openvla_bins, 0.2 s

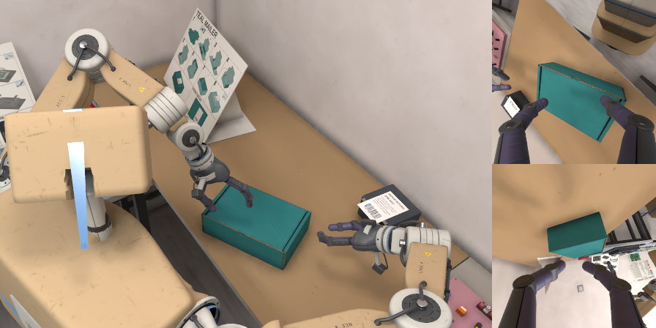R 197 161 1136, -67 -1 74, -71 29 -64, 26, tips 0 -21 146, 0 21 147. L -39 99 1151, 39 70 60, -90 15 41, 81, tips 0 49 146, 0 -49 147. Base. Camera 1019, 3 -73 -68

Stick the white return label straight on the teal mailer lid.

142 125 128 109 139 187 53 128 128 128 128 128 128 128 128 128 128 128 128 165 128 128 128 128 128 128 128 128 128
